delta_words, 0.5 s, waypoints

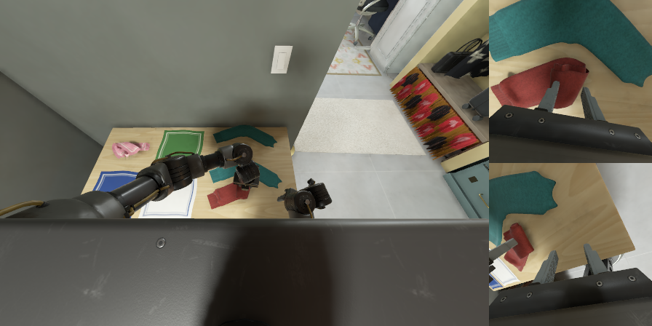R 187 750 195, -32 94 13, 87 35 -34, 50. L 5 770 285, -3 99 11, 99 5 -13, 42. Base. Head 0 62. Camera 1612, 0 88 47, 100 0 0

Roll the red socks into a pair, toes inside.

R left 1 L right 12 down 36 near 2 cw 7 tipleft 6 B500500500
